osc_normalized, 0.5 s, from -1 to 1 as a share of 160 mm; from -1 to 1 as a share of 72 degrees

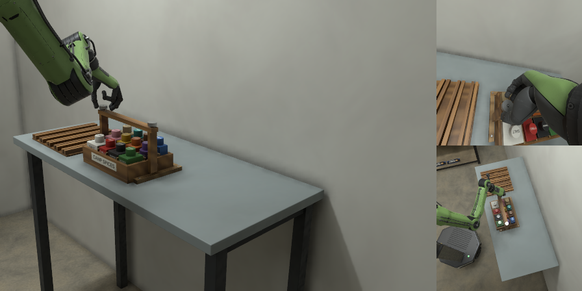R 474 -393 180, 13 14 -98, 14 -98 -12, 34, tips 15 23 124, 24 71 125, 6 72 126, -10 40 65. Base. Camera -1087 -492 557, 93 -18 -32, -17 -98 4

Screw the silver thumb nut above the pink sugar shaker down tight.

[0.006, 0.005, -0.003, -0.059, 0.016, 0.190, 0.33, -0.002, 0.006, -0.002, 0.000, 0.000, 0.000, 0.002, -0.006, -0.003, 0.000, 0.000, 0.000, 0.000, 0.000, 0.000]
